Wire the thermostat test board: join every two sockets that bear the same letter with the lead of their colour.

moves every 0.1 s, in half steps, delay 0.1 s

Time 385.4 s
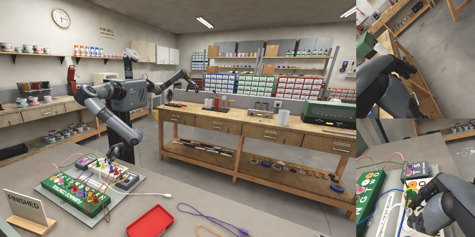C519 R404641452466569436424519562001t515533623i524557625m506545563r486543556e383545456 L538574691500600501411499546096t517513622i529394623m506393625r482393621e444573698

R499504489499500498500
R499502491499500498500
R499502491499500498500
R499502491
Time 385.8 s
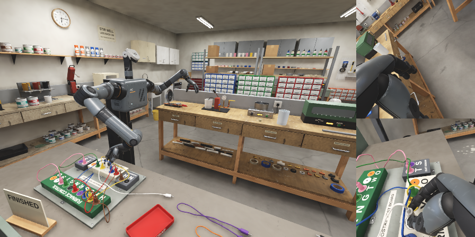C519 R404642450467569436424521561001t515533623i524557625m506545563r486543556e383545456 L538574691500600501411499546096t517513622i529394623m506393625r482393621e444573698

R500504492
R499506496498500499500
R500508500
R500508500
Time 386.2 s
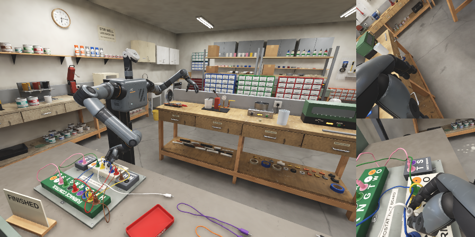C519 R404643448467569435424522561001t515533623i524557625m506545563r486543556e383545456 L538574691500600501411499546096t517513622i529394623m506393625r482393621e444573698

R500508500
R498506499
R499506498t502509498i499490497
R500500500t503512497i499488495
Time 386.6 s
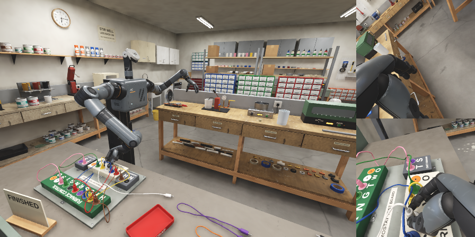C519 R404644449468568435424522561001t515533623i524557625m506545563r486543556e384546456 L538574691500600501411499546096t517513622i529394623m506393625r482393621e444573698

R500498500t503513497i499487495
Rt503513496
Ri499487495
Rt503513496
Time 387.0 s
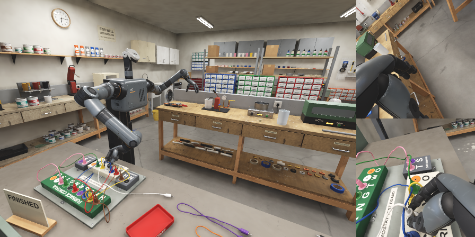C519 R404644449468569435424522561001t515534624i524557625m506545563r486543556e383546456 L538574691500600501411499546096t517513622i529394623m506393625r482393621e444573698

hold
R499502498t503509498i499490497
hold
R499504498
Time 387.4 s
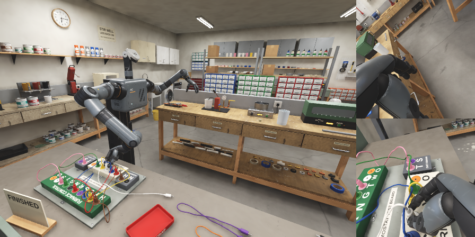C519 R404644448468568435424522561001t515534623i524557625m506545563r486543556e383546456 L538574691500600501411499546096t517513622i529394623m506393625r482393621e444573698

R499506498t503512497i499488495
R499508498t503514496i499486494
R499508498t503516495i499484493
R499510498t504518494i499483493
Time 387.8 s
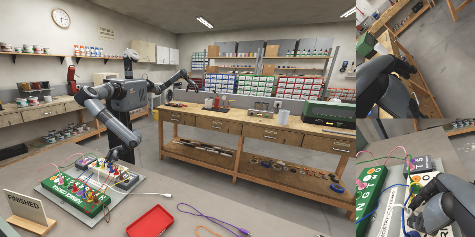C519 R404645448467568435424522561001t515533624i524556625m506545563r486543556e384547456 L538574691500600501411499546096t517513622i529394623m506393625r482393621e444573698

Rt504520494i498482492
R499508498t504520493i498481491
R499508498
R499510498
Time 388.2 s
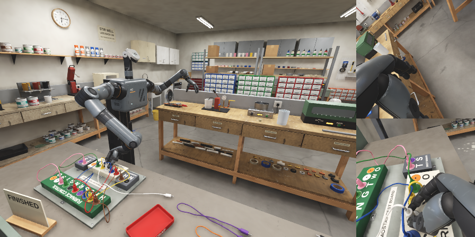C519 R404646448467568435424522561000t514534624i524556625m506545563r486543556e384547456 L538574691500600501411499546096t517513622i529394623m506393625r482393621e444573698

R499500498
R499500498
hold
hold
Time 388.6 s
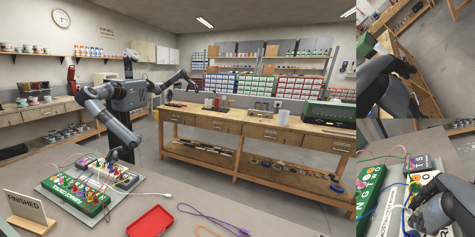C519 R404646448468568435424522561000t513534623i524556625m506545563r486543556e384547456 L538574691500600501411499546096t517513622i529394623m506393625r482393621e444573698

hold
hold
Rt505519494i499482492m500500501r500500501
Rt504511497i499490496m500499504r500498504
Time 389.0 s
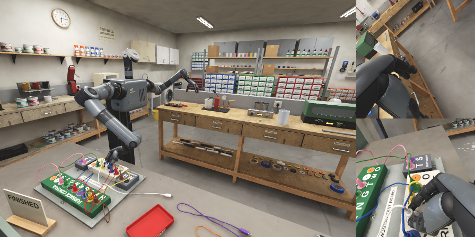C519 R404646448468568435424522561000t513534623i524556625m506545563r486543556e384547456 L538574691500600501411499546096t517513622i529394623m506393625r482393621e444573698

Rt503501499i500502499m500500506r500497507
Rt503496500i501507500m500498508r500499506
R498500499t503495500i501507500m500499508r500500506
Rm500500506r500500505
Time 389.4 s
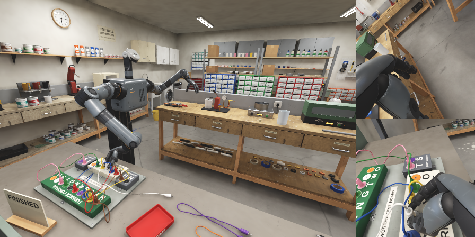C519 R404646448468569435424522561003t515533623i525560625m506544569r487541562e384547456 L538574691500600501411499546096t517513622i529394623m506393625r482393621e444573698

Ri500502500
Rt500500501
Rt500501500i500499500
hold
R500496500
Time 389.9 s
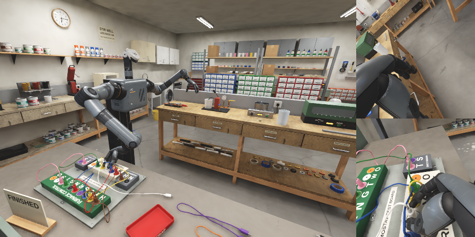C519 R404646448468569435424522561008t517529624i525564625m506544575r487541567e384547456 L538574691500600501411499546096t517513622i529394623m506393625r482393621e444573698

R501486498501500502500
R499480498503500505500
R499478498503500505500
R499480498503500505500
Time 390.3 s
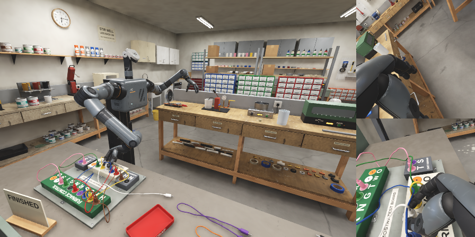C519 R404643448466569435424520561007t517530623i525563625m506544575r487541567e383546456 L538574691500600501411499546096t517513622i529394623m506393625r482393621e444573698

hold
hold
Rt500499500
hold
hold
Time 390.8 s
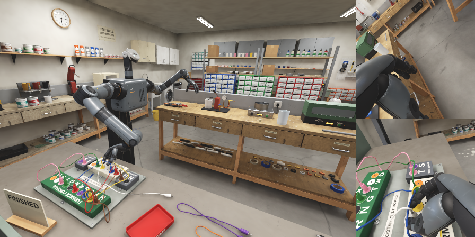C519 R404641448465569436423518562007t517530623i525563625m506544575r487541567e383545456 L538574691500600501411499546096t517513622i529394623m506393625r482393621e444573698

Rt500499501
R499498502
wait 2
Rt500503500i500499500
R501500498t500507499i499495500
R501502496
Rt500506500i499495500
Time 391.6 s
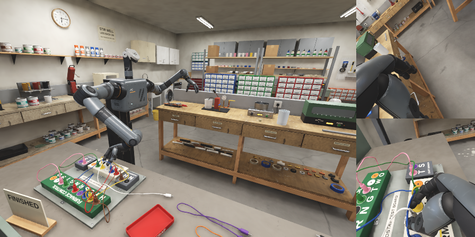C519 R404640448465568436423518562005t517531624i525562625m506544575r487541567e383545456 L538574691500600501411499546096t517513622i529394623m506393625r482393621e444573698

R500502500t500504500i499495500
R500504500t500504500i499495500
Rt500505500i499494500
R498506499t500502499i500497499
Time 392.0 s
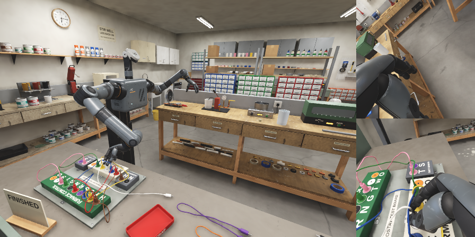C519 R404641447465568436423518562000t517537624i524556625m506544575r487541567e383545456 L538574691500600501411499546096t517513622i529394623m506393625r482393621e444573698

R498510499t500507498i499492497m500500499r500500499
R498514499t501514496i499485495m500500497r500500497
R498516499t502519494i499485493
R498520499i499486494m500500497r500500497
